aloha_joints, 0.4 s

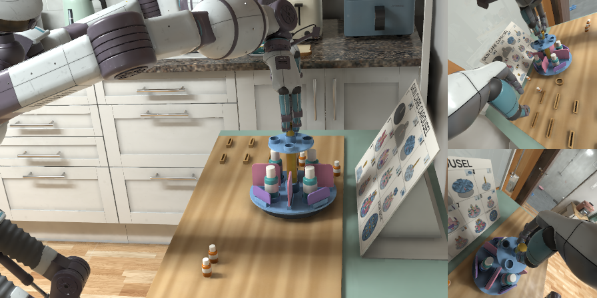R joints 146 6 -111 68 -87 110 -44, 847 9 230, -1 0 -100, 13 -99 0, 20, tips 21 37 153, 34 77 155, 9 78 154. L joints 139 60 -98 93 107 -59 -15, 810 306 217, 0 0 -100, -70 71 0, 19, tips 22 -30 153, 23 -86 155, 9 -54 93. Torso joints 328. Base. Camera 963 -1377 821, -18 89 -42, 98 16 -8
[2.426, 1.049, -1.711, 1.615, 1.866, -1.022, -0.270, 0.16, 0.022, -0.030, 0.153, 0.023, -0.086, 0.155, 0.009, -0.054, 0.093, 2.542, 0.100, -1.940, 1.184, -1.523, 1.914, -0.774, 0.17, 0.021, 0.037, 0.153, 0.034, 0.077, 0.155, 0.009, 0.078, 0.154, 0.328, 0.000, 0.000, 0.000]

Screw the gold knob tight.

[2.425, 1.049, -1.711, 1.615, 1.866, -1.021, -0.271, 0.16, 0.021, -0.030, 0.153, 0.022, -0.086, 0.155, 0.009, -0.054, 0.093, 2.547, 0.108, -1.942, 1.204, -1.539, 1.902, -0.791, 0.19, 0.021, 0.035, 0.153, 0.034, 0.078, 0.154, 0.009, 0.078, 0.154, 0.328, 0.000, 0.000, 0.000]
